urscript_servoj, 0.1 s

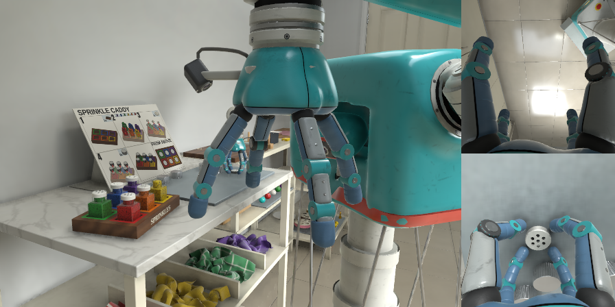R joints 59 128 -112 113 107 -39 -34, 137 -636 22, 0 1 -100, 96 27 0, 43, tips 0 -29 123, 28 0 123, 0 28 123, -28 0 123. L joints 58 79 -29 113 -80 111 -41, 393 372 240, 0 0 -100, 0 -100 0, 126, tips 0 73 123, 73 0 123, 0 -73 123, -73 0 123. Torso joints 405. Base. Camera 515 646 335, -27 -95 -18, -96 27 1
servoj([1.0331, 2.2409, -1.9631, 1.9643, 1.8725, -0.6760, -0.5863]) # right
rq_move(167) # right
set_thumb([0.000, -0.029, 0.123]) # right
set_index([0.028, 0.000, 0.123]) # right
set_middle([0.000, 0.028, 0.123]) # right
set_ring([-0.028, 0.000, 0.123]) # right
servoj([1.0191, 1.3765, -0.5069, 1.9746, -1.3942, 1.9423, -0.7155]) # left
rq_move(0) # left
set_thumb([0.000, 0.073, 0.123]) # left
set_index([0.073, 0.000, 0.123]) # left
set_middle([0.000, -0.073, 0.123]) # left
set_ring([-0.073, 0.000, 0.123]) # left
set_torso([0.405])
set_base([0.000, 0.000, 0.0000])

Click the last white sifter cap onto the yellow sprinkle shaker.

servoj([1.0316, 2.2360, -1.9642, 1.9637, 1.8700, -0.6726, -0.5818]) # right
set_thumb([0.000, -0.027, 0.123]) # right
set_index([0.026, 0.000, 0.123]) # right
set_middle([0.000, 0.026, 0.123]) # right
set_ring([-0.027, 0.000, 0.123]) # right
servoj([1.0204, 1.3753, -0.5077, 1.9743, -1.3946, 1.9432, -0.7146]) # left
set_base([0.000, 0.000, -0.0002])
